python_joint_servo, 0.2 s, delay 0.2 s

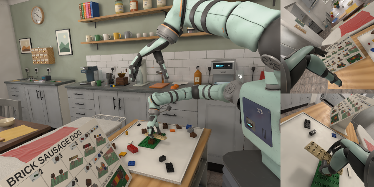R joints 42 77 -35 101 124 -75 -1, 464 -297 917, -22 5 -98, 61 79 -10, 16, tips 14 19 90, 14 58 91, 5 38 54. L joints 138 61 -83 92 134 -108 95, 486 107 1300, 0 0 -100, -100 0 0, 81, tips 13 10 103, 18 -89 104, 3 -90 105. Torso joints 235. Base. Camera 494 699 1385, 4 -97 -22, -100 -3 -6
right.servo_j([0.740, 1.336, -0.619, 1.769, 2.166, -1.314, -0.019])
right.gripper.move(0.016)
right.move_thumb(0.014, 0.019, 0.090)
right.move_index(0.014, 0.058, 0.091)
right.move_middle(0.005, 0.038, 0.054)
left.servo_j([2.403, 1.066, -1.455, 1.608, 2.333, -1.877, 1.666])
left.gripper.move(0.081)
left.move_thumb(0.013, 0.010, 0.103)
left.move_index(0.018, -0.089, 0.104)
left.move_middle(0.003, -0.090, 0.105)
torso.move(0.235)
base.move(0.000, 0.000, 0.000)

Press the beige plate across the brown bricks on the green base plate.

right.servo_j([0.889, 1.215, -0.682, 1.499, 2.496, -1.803, -0.438])
right.gripper.move(0.013)
right.move_thumb(0.014, 0.022, 0.089)
right.move_index(0.014, 0.054, 0.090)
left.servo_j([2.404, 1.066, -1.455, 1.609, 2.334, -1.877, 1.666])
